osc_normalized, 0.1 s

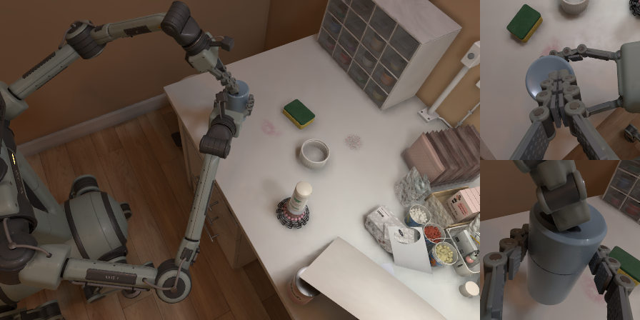R 734 -26 154, 64 70 -31, 74 -67 0, 67. L 712 -38 221, 47 -30 -83, -54 -84 0, 0. Camera 378 -618 942, 28 43 -86, 88 -48 5

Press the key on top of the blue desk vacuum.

[0.000, 0.000, 0.000, 0.000, 0.000, 0.000, 0.02, -0.006, 0.003, 0.033, 0.000, 0.000, 0.000, 1.00]
